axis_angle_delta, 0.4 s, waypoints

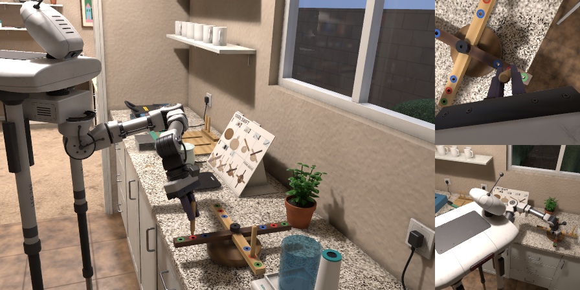R 737 -188 1035, 42 -15 -90, -33 -94 0, 14. Base. Camera 1032 -1201 1626, -21 92 -33, 97 23 4

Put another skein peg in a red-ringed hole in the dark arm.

position: 0.2 0.0 -0.8; rotation: -0.39 -0.81 -0.44 0.1; gripper: 0.0
base: 0.0 0.0 0.0
